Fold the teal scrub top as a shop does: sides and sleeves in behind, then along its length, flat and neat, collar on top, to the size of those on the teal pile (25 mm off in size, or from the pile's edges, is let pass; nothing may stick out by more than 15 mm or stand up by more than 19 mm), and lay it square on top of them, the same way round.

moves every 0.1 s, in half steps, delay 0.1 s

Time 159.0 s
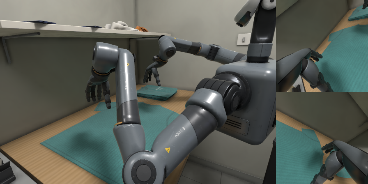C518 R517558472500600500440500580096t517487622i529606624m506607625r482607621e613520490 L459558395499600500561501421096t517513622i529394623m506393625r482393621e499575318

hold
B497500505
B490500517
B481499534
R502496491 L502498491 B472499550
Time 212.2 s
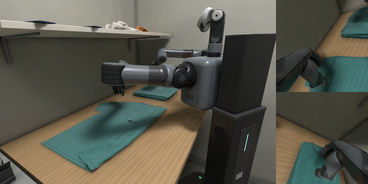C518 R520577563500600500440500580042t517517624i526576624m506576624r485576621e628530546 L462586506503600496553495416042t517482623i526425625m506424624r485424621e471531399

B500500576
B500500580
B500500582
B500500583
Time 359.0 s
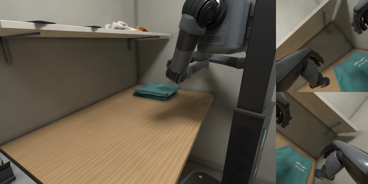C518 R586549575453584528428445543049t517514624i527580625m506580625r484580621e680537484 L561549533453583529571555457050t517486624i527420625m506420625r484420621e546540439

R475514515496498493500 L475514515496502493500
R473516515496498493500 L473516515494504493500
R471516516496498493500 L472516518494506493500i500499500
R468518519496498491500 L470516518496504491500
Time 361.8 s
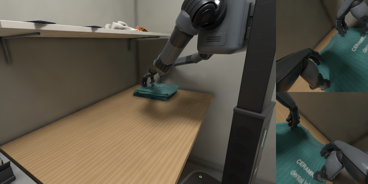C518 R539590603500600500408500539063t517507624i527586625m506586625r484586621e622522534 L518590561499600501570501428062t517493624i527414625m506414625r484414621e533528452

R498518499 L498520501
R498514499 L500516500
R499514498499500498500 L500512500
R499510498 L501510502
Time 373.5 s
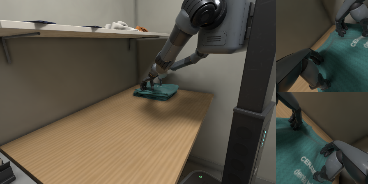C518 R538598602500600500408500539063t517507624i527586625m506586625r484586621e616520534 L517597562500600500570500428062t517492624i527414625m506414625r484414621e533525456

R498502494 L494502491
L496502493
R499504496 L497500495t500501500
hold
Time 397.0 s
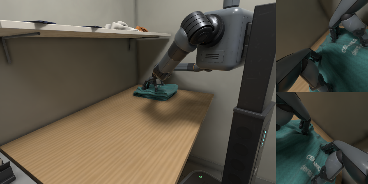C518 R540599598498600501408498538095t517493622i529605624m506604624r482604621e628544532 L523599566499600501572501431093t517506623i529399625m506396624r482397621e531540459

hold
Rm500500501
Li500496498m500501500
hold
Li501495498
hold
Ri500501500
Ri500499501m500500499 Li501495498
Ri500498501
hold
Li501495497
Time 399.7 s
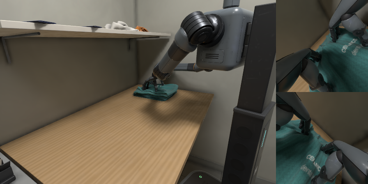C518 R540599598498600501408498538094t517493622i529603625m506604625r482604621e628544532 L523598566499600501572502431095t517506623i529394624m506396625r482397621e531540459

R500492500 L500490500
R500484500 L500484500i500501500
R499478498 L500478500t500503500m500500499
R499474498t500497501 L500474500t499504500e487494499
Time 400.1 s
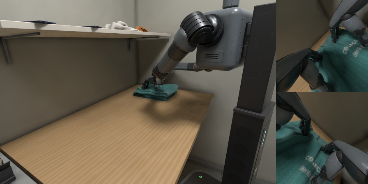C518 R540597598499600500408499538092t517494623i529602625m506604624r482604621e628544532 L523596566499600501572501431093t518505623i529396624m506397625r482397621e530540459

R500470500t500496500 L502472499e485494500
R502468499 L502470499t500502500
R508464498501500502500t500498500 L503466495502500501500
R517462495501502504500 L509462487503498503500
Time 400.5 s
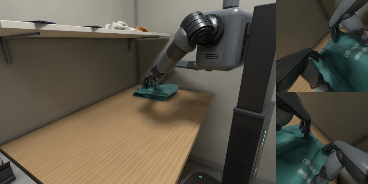C518 R540590597498600501407498538096t517491623i529602625m506604624r482604621e630543533 L523590566499600501572502431096t517510623i529396624m506397624r482397621e528539458

R527458493502504506500 L515460478503496503500
R535456491502506508500 L522458472503494505500
R543456489504506509500 L524458467506494507500
R546458486504506509500 L527458462506494509500
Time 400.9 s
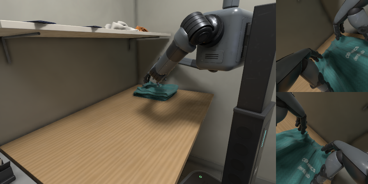C518 R546581596493600503409493541096t517490623i529602625m506604624r482604621e637545532 L527581561495600504574507433096t517510623i529396624m506397624r482397621e526541454

R546460486503506510500 L527460460506494509500
R544462486502506508500 L527464462506494507500
R541466489504506507500 L524468467504494507500e496506486
R535472491503506505500 L522474472503494505500
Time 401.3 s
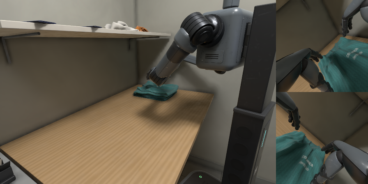C518 R555572593487599506412486545096t517490623i529602625m506604624r482604621e649548528 L532572553489599510577514438096t517510623i529396624m506397624r482397621e525545449

R521482494501504504500 L514482482501496504500
R508494498
hold
hold
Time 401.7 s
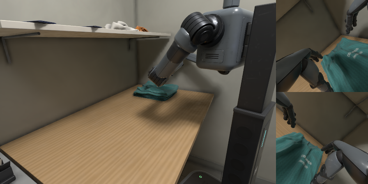C518 R559569592485598508413483547096t517490623i529602625m506604624r482604621e654549525 L534569550486599510578517440096t517510623i529396624m506397624r482397621e525545448

hold
hold
R489506505499498498500 L490506509499502498500
R476516512499496496500 L478514518499504498500
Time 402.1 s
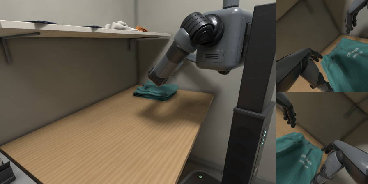C518 R559569592485599508413483547096t517490623i529602625m506604624r482604621e654549525 L534569550487599510578517439096t517510623i529396624m506397624r482397621e525545448

R465522517497496497500 L467522523497504497500
R459524519497496495500 L464524528497504495500
R458526521498494494500 L462524530497506495500
R456528522498494494500 L462528530497506495500
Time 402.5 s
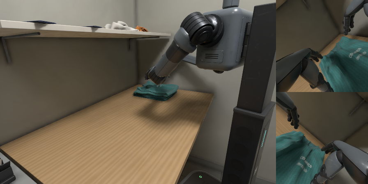C518 R552574596488599505411487544096t517490623i529602625m506604624r482604621e647547529 L527574556490599508576513437096t517510623i529396624m506397624r482397621e524544449

R456530522498494494500 L461530531497506495500
R456530522498494494500 L461530531497506495500
R458532521498496494500 L462530529497504495500
R462532520498496494500 L465530526497504495500e497480519
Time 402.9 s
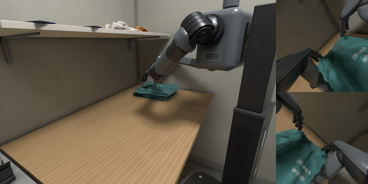C518 R542581601493600503409492540096t517490623i529602625m506604624r482604621e636543534 L519581562494600505574508433096t517510623i529396624m506397624r482397621e523541453

R469532514498496494500 L471530522497504497500
R476530512 L475530517498502499500
R484530508499498498500 L485528512499502498500
R489528507499500498500 L489528507499500498500
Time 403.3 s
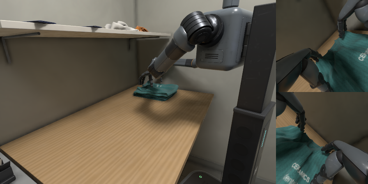C518 R536588604496600501408496538096t517490623i529602625m506604624r482604621e625538537 L513588567497600502572504431096t517510623i529396624m506397624r482397621e524537457

R493526506 L493526504499500498500
R493524504501500498500 L495522503
R494522502 L496520501
R496520501 L496520501499500498500
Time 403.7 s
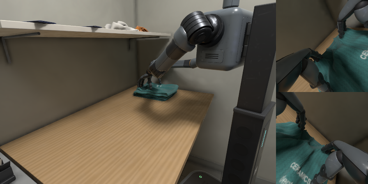C518 R534593605498600501407498538096t517490623i529602625m506604624r482604621e621536537 L511593568498600501572502431096t517510623i529396624m506397624r482397621e526536459

R498518501 L498518501
R498514501500500500500 L499514502
R500512500 L500512500
R500510500 L499508498
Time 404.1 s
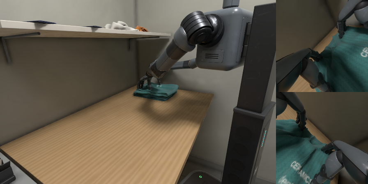C518 R534597606498600501407498538096t517490623i529602625m506604624r482604621e618535537 L511597568499600501572501431096t517510623i529396624m506397624r482396621e527536460

R501506502 L497506495
R502502506 L494502493
R502500508m500500501 L492500492
R504500507t499500500 L492500492
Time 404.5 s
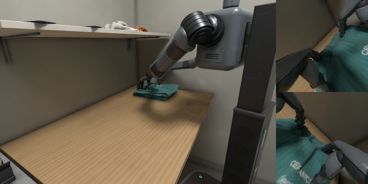C518 R534598606498600501407498538096t517490623i529602625m506604624r482604621e617534537 L510597567499600501572502431096t517510623i529396624m506396624r482397621e527537459

R504500507 L494500491t499500500
R502500506 L493500489
R501500504
Rt500501500 L498502499m500499501
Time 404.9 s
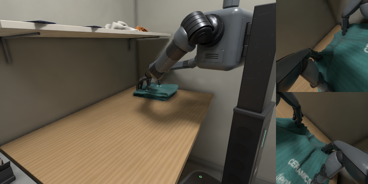C518 R535598608498600501407498538096t517489623i529602625m506604625r482604621e617533538 L509597565499600501572502431096t517510623i529396624m506396624r482396621e526538457

hold
Lm500500501
R500502500
Lt499499500m500501500
L499500498
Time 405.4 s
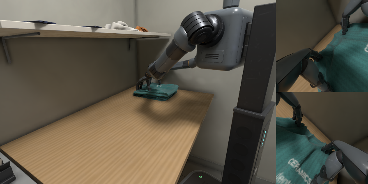C518 R535598608498600501407498538096t517490623i529602625m506604625r482604621e617533538 L509597566499600501572502431096t517510623i529396624m506395625r482396621e525538457

R501500502m500499499 L497500497m500501500
R502500506 L495500497498500499500
R502500506 L495500497
R502500506 L497500497
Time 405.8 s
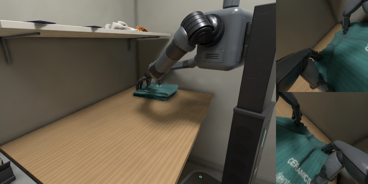C518 R535598608498600501407498538096t517490623i529602625m506603624r482604621e617533538 L508597565500600500572501431096t517510623i529396624m506396625r482397621e525538457

L495500495
R501500504t500501499 L495500497499500498500m500501499
R502500506m500501501 L495500497
Rt500502500 L497498497498500499500t500500499
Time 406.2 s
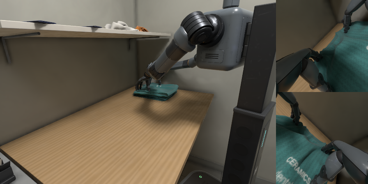C518 R535598609498600501407498538096t517491622i529602625m506603624r482604621e616532539 L507597564500600500572500431096t517510623i529396624m506396624r482397621e525538456

Rt500503501
Rt500504501 L500500500
Lt500501500
Rt500502500 Lt500501501m500500501
hold
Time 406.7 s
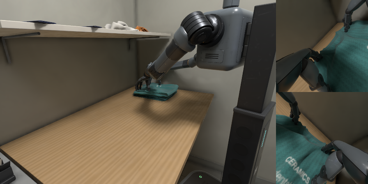C518 R535598610498600501407498538093t517494623i529602625m506604625r482604621e616531539 L507597564501600499572499431096t517510622i529396624m506396624r482397621e524538456

hold
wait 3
Rt500501501 Lt501500500
hold
Rm500500499
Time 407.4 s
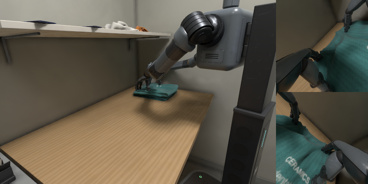C518 R535598610498600501407498538092t517494623i529602625m506604625r482604621e616531539 L507597564501600499572499431096t517510623i529396624m506396625r482397621e524538456

Rt501500500
R500498500 L500496500
R500492500 L500492500t499500500
R500488500 L498490501
R500484500t499497500m500500501 L500486500
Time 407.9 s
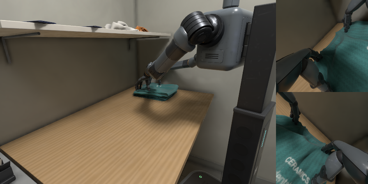C518 R535597610498600501407498538092t518495623i529602625m506604624r482604621e616532539 L507596564501600499572499431096t517510623i529396624m506396625r482397621e524538456

R500482500t499496500 L500482500
R500478500t499496500 L500478500502500501500
R502474499 L500474500
R504472499 L503474497
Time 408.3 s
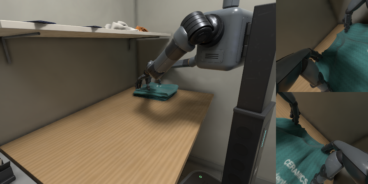C518 R535594610498600501407498538096t517491623i529602625m506604625r482604621e618532539 L507593564500600500572500431096t517510623i529396624m506396625r482397621e523538456

R507468496500502500500 L509470494501500502500e486498493
R514466490501502502500 L516468490503498503500
R526462481502504506500e546536486 L528464487503496505500
R534462472502506508500 L538464480503494505500
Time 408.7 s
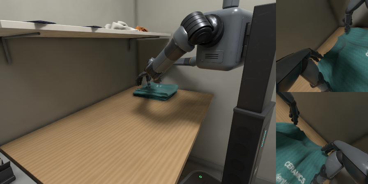C518 R537587609498600501408497539096t517490623i529602625m506604625r482604621e623534539 L509586563499600501573502431096t517510623i529396624m506396625r482397621e520538454

R542460470502506508500 L547464475506494507500
R543462468502506506500 L549464473506494507500
R541464467502508506500 L549466473504492507500
R539468469502508508500 L545468476503492505500
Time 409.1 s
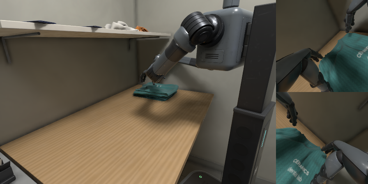C518 R545579603492600504410492542096t517490623i529602625m506604625r482604621e636543535 L518578558494600505575508435096t517510623i529396624m506396625r482397621e521541450

R534472472502506508500 L540474479503494505500
R529476478501504504500 L533478483503496505500
R515486488501502502500 L520488489
hold
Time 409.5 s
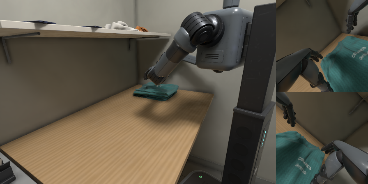C518 R552572597488599506413486547096t517490623i529602625m506604625r482604621e647547530 L526572553489599508578514439096t516510623i529396624m506396625r482397621e523544448

hold
hold
hold
hold
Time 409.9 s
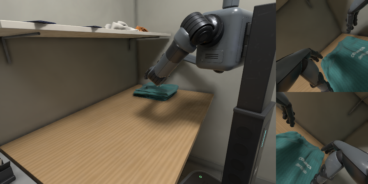C518 R553572596488599506413486547096t517490623i529602625m506604625r482604621e647547530 L527572553489599508578514439096t517510623i529396624m506396625r482397621e523544448

R508500492500498500500t500509501i500495500m500495500r500495500 L506500492t500495501i499508501m500505500r500505500e495498497
R516500483501496502500t500514501i499490500m500490500r501490500 L511500485500498500500t500490501i499514501m500510500r501511500
R523502476t500514501i499490500m500489500r501489500 L515500478501498502500t500487501i499513501m500511500r501511500
R525502471501496504500t500510500m500489500r501489500 L520502474501498502500t500489500i499511500m500511500r501511500
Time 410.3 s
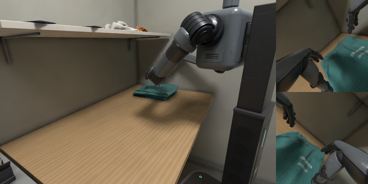C518 R554572595487599506412486546084t517498624i528596626m506599625r483599621e649547528 L528572551489599508579514440086t517505624i528404625m506401625r483402621e523544447

R529500468501494504500t500511500i499494499m500489500r501489500 L521502470502498501500t500490500i499510500m500511500r501511500
R530502465503494503500t500505500i499491500m500488500r501489500 L522502467502498501500t500490500i499509500m500512500r501511500
R534502462501494504500t500504500i499490500m500495500r500496500 L524502465501496502500t500496500i500501500m500501500r500506500
R535504460501494504500t500502500i500497500m500495500r500495500 L526504464t501483498i499508499m500504499r500504500
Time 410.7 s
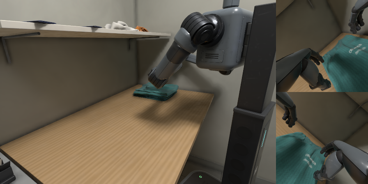C518 R560572588484598507411482542059t517511624i527586625m506585625r484585621e657550523 L532572545488599510579516441059t517492624i527418625m506415625r484416621e523547443

R536502457501494504500i500497500 L527502462501496502500t500499500i500501500m500503500
R538502457501492504500t500502500 L529502459501496502500t500499500i500502500m500502500e501512481
R538502457501492504500t500507499i500494499m500497499 L529504459501496502500i500498500m500502500
R538504457501492504500t500501500i500499500m500499500 L527502462501496502500
